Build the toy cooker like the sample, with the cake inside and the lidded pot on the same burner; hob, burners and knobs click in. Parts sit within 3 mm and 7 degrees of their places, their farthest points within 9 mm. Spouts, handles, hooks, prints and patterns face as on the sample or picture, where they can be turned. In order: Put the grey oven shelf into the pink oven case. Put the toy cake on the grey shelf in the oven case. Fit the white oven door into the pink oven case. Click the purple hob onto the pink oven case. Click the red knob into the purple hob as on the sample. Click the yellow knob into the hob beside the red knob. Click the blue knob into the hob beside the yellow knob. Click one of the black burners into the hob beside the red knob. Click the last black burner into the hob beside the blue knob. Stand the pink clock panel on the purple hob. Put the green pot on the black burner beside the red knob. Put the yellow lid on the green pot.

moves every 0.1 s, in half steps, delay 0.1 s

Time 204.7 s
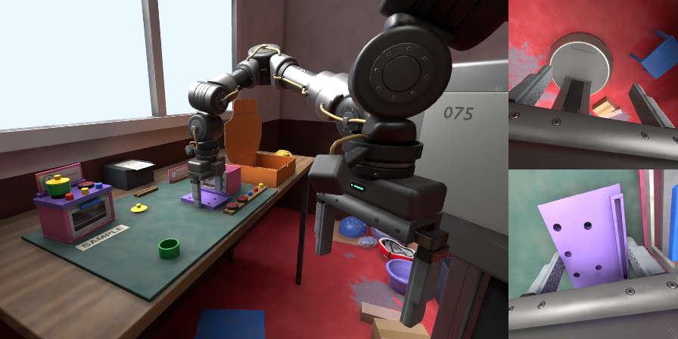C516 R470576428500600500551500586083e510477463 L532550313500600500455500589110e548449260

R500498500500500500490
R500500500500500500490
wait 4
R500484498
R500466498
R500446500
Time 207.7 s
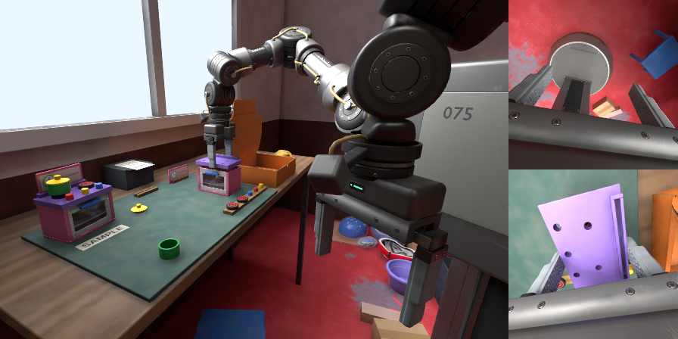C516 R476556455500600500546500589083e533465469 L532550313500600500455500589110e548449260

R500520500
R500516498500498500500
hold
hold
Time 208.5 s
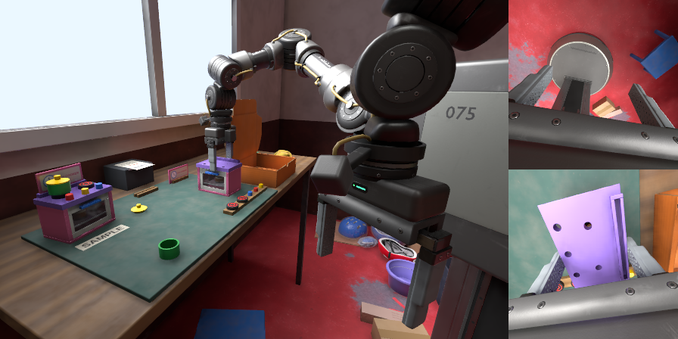C516 R476557455499600500545500589083e532466469 L532550313500600500455500589110e548449260

R500538500
R500538500
hold
hold
R500518500
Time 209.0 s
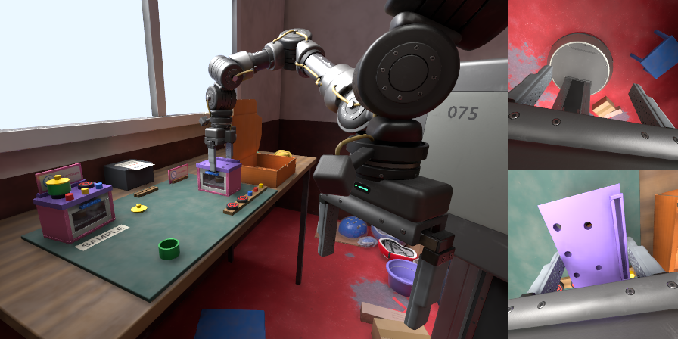C516 R476558455499600501545500589083e532466470 L533550313500600500455500589110e548449260

R500504500498500498510
R500500498498500498509
hold
hold
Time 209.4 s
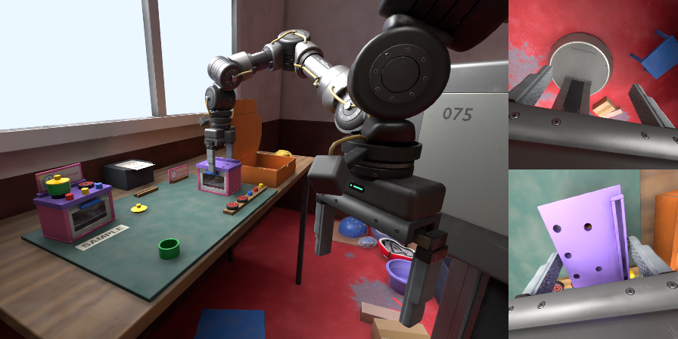C516 R476558455500600500545500589093e533466469 L532550313500600500455500589110e548449260

hold
R500498500
hold
hold
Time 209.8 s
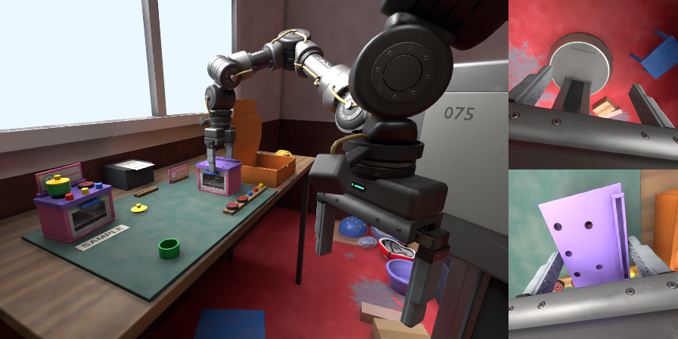C516 R476558455500600500545500589092e532466469 L532550313500600500455500589110e548449260

hold
hold
hold
hold
R500484500
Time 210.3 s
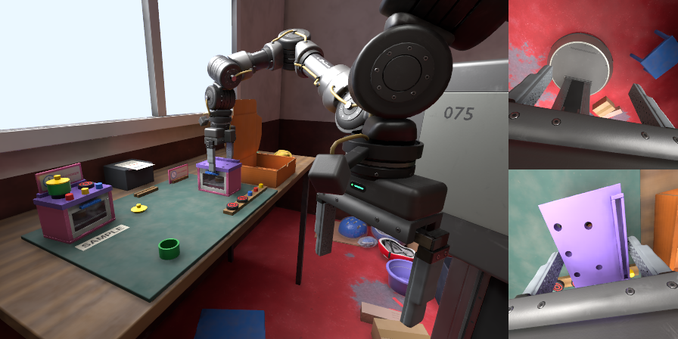C516 R476558455500600500545500589092e532466469 L532550313500600500455500589110e548449260

R500464500
R502436498
R513422496
R550436487
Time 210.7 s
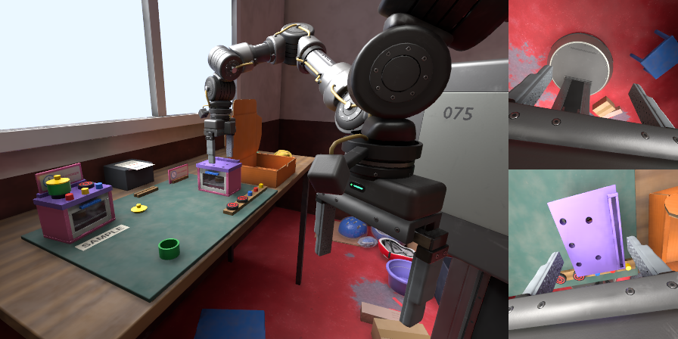C516 R476549455500600500545500589092e534462468 L532550313500600500455500589110e548449260

R588470478500502500460
R605526474500504500460
R598572477500504500460
R582602479498502498460
